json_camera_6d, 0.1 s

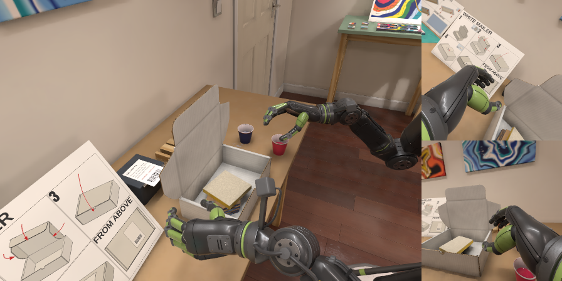R 193 -33 807, -74 68 0, -67 -73 10, 50, tips 15 15 124, 21 79 126, 4 79 125, -12 80 122, -28 82 109. L -42 140 553, -36 -19 92, 92 -25 31, 50, tips 15 -15 124, 21 -79 125, 4 -80 126, -12 -80 122, -28 -82 109. Base. Camera 614, -5 -80 -60
{"right": {"position": [0.193, -0.033, 0.807], "rotation": [-0.065, -0.073, -0.995, -0.672, -0.734, 0.098], "gripper": 0.050, "thumb": [0.015, 0.015, 0.124], "index": [0.021, 0.079, 0.126], "middle": [0.004, 0.079, 0.125], "ring": [-0.012, 0.080, 0.122], "little": [-0.028, 0.082, 0.109]}, "left": {"position": [-0.042, 0.140, 0.553], "rotation": [-0.173, -0.950, -0.260, 0.918, -0.251, 0.306], "gripper": 0.050, "thumb": [0.015, -0.015, 0.124], "index": [0.021, -0.079, 0.125], "middle": [0.004, -0.080, 0.126], "ring": [-0.012, -0.080, 0.122], "little": [-0.028, -0.082, 0.109]}, "base": [0.000, 0.000, 0.000]}

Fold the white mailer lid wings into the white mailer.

{"right": {"position": [0.184, -0.043, 0.816], "rotation": [-0.148, -0.191, -0.970, -0.611, -0.754, 0.242], "gripper": 0.050, "thumb": [0.015, 0.014, 0.125], "index": [0.021, 0.079, 0.126], "middle": [0.004, 0.080, 0.125], "ring": [-0.012, 0.080, 0.122], "little": [-0.028, 0.082, 0.109]}, "left": {"position": [-0.048, 0.141, 0.559], "rotation": [-0.183, -0.932, -0.312, 0.910, -0.281, 0.305], "gripper": 0.050, "thumb": [0.015, -0.014, 0.124], "index": [0.021, -0.079, 0.125], "middle": [0.004, -0.080, 0.126], "ring": [-0.012, -0.080, 0.122], "little": [-0.028, -0.082, 0.109]}, "base": [0.000, 0.000, 0.000]}
